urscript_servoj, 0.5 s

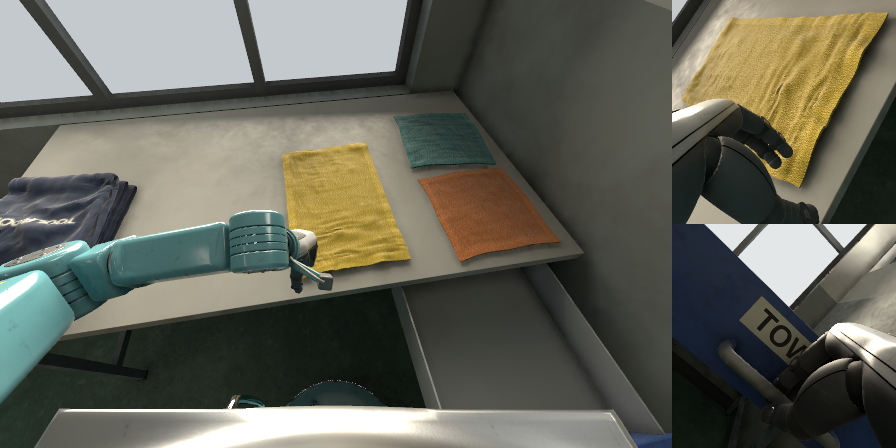R joints -14 51 -102 58 -94 -107 168, 36 -409 643, 61 10 -79, 78 13 62, 0, tips 16 37 124, 22 53 126, 5 50 123. L joints 58 30 -75 128 32 -97 72, 376 65 823, -21 4 -98, -95 21 21, 50, tips 15 -14 125, 21 -80 126, 4 -79 126. Torso joints 261. Base. Head 0 55. Camera 159 0 1305, 57 0 -82, 0 -100 0
servoj([-0.2421, 0.8928, -1.7782, 1.0102, -1.6384, -1.8679, 2.9386]) # right
rq_move(255) # right
set_thumb([0.016, 0.037, 0.124]) # right
set_index([0.022, 0.053, 0.126]) # right
set_middle([0.005, 0.050, 0.123]) # right
servoj([1.0093, 0.5208, -1.3136, 2.2281, 0.5632, -1.6992, 1.2500]) # left
rq_move(122) # left
set_thumb([0.015, -0.014, 0.125]) # left
set_index([0.021, -0.080, 0.126]) # left
set_middle([0.004, -0.079, 0.126]) # left
set_torso([0.261])
set_base([0.000, 0.000, 0.0000])
set_head([0.0014, 0.9586])

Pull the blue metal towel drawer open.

servoj([-0.2438, 0.8956, -1.7789, 1.0123, -1.6388, -1.8697, 2.9367]) # right
rq_move(154) # right
set_thumb([0.015, 0.016, 0.124]) # right
set_index([0.022, 0.074, 0.126]) # right
set_middle([0.005, 0.073, 0.124]) # right
set_index([0.021, -0.079, 0.125]) # left
set_base([0.000, 0.000, 0.0001])
set_head([0.0032, 0.9568])
